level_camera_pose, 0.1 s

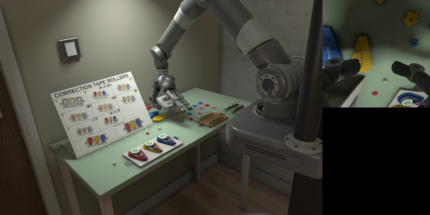R -17 514 1176, 1 99 -17, 82 -10 -57, 49, tips 0 -37 159, 30 124 158, 0 35 161, -30 125 157. Base. Camera 569, -3 39 92, 100 7 0
R496629544501599483582490443049t500500500i500500500m500500500r500500500 B500500500

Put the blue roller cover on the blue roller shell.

R486630552498598480581489442049i500501499m500500499
